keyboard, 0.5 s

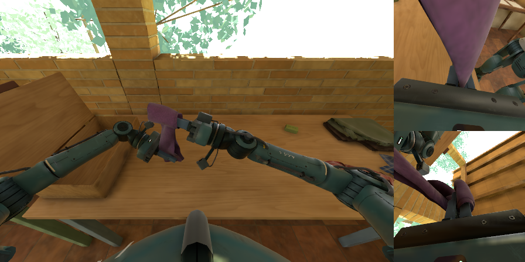R -80 198 294, -94 -24 25, -11 -48 -87, 4. L -88 401 319, 87 44 -23, -26 0 -97, 6. Base. Head 0 40. Camera 591, 0 64 77, 100 0 0

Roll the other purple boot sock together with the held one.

R> i25 e7 l7 x4 L> d3 r15 s1
